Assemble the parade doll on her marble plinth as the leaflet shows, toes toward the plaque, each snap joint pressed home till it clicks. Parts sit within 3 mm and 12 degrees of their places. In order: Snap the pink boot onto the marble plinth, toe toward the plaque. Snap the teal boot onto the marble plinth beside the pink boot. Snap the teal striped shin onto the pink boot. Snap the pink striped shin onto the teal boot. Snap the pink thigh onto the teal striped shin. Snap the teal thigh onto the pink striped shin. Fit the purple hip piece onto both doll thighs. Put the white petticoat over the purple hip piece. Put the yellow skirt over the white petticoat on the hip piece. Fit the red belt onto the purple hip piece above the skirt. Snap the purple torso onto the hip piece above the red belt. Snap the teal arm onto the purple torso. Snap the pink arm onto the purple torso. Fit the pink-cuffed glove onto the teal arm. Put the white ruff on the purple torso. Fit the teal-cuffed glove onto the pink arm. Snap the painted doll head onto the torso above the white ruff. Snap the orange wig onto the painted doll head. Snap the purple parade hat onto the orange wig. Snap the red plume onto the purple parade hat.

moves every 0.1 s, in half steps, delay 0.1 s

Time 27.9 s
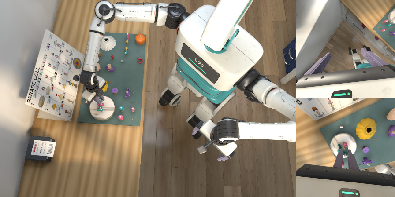C570 R444835365507599492555502583018e458740437 L565761294500600500432500573128e640694296

hold
R500504500
R500498500
R500496500
hold
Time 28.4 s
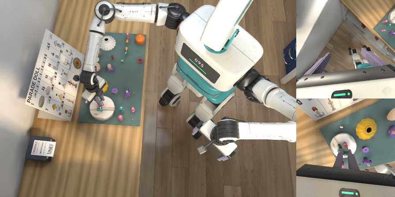C570 R444835365508599492555502583018e458740437 L565762294500600500432500573128e640694296

hold
R500498500
R500502500500500500513
hold
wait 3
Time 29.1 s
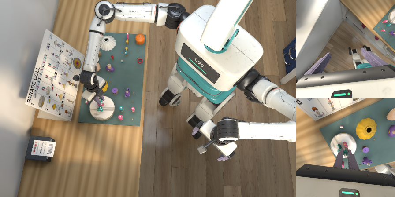C570 R444836365508599492555502583031e458740437 L565761294500600500432500573128e640694296

hold
R500498500500500500505
R500488500
R501476499
